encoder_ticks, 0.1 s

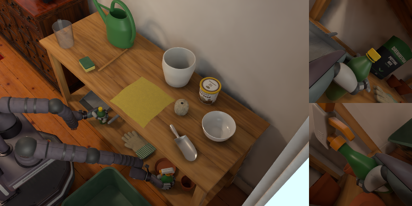R joints 45 94 9 29 16 -46 51, 665 -752 280, 91 -37 -17, -37 -93 0, 0, tips 16 44 135, 20 60 138, 4 56 138, -12 67 136, -28 81 121. L joints -37 105 -31 87 6 -82 99, 644 -90 307, 36 -92 -15, -93 -36 -2, 6, tips 16 -24 138, 22 -49 140, 4 -42 137, -12 -46 133, -28 -67 120. Torso joints 129. Camera -29 -1220 2106, 45 43 -79, 71 -70 2
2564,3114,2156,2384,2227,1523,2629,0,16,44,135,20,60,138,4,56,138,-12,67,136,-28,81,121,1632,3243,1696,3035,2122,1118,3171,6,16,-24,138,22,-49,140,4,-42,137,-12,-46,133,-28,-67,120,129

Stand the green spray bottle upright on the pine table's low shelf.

2565,3118,2154,2380,2220,1526,2640,0,16,42,135,20,62,138,4,58,138,-12,69,136,-28,83,121,1633,3243,1697,3036,2121,1118,3171,8,16,-22,138,21,-51,140,4,-44,137,-12,-48,133,-28,-69,120,129
